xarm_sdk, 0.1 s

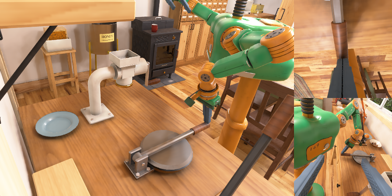R 287 -79 423, -47 77 -42, 81 57 15, 80. L 118 273 75, -22 -23 -95, 71 -70 0, 0. Camera 277 944 545, 11 -85 -52, -98 -17 7
right.set_servo_cartesian([286.7, -79.1, 423.1, 160.3, -63.3, 143.1])
right.set_gripper_position(850)
left.set_servo_cartesian([118.0, 272.6, 75.0, 180.0, 18.4, 45.5])
left.set_gripper_position(1)

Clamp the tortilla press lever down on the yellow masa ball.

right.set_servo_cartesian([287.0, -78.8, 423.0, 160.5, -63.3, 143.0])
left.set_servo_cartesian([124.7, 281.4, 95.4, 180.7, 17.8, 46.0])
left.set_gripper_position(426)
